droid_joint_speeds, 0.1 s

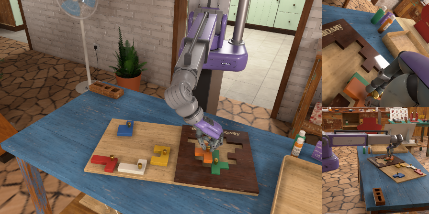R joints 7 85 193 37 -92 -103, 698 37 69, 3 2 -100, -8 100 2, 6, tips 15 35 122, 24 53 121, 6 58 123, -8 29 64, -17 31 56. Torso joints 624. Camera 1398 -34 661, -83 -11 -54, -15 99 3

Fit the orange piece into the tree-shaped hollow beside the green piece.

[0.01, -0.01, 0.004, 0.00, 0.01, -0.01, 1.00, 0.000, 0.000, 0.000, 0.000, 0.000, 0.000, 0.000, 0.000, 0.000, 0.000, 0.000, 0.000, 0.000, 0.000, 0.000, 0.000]
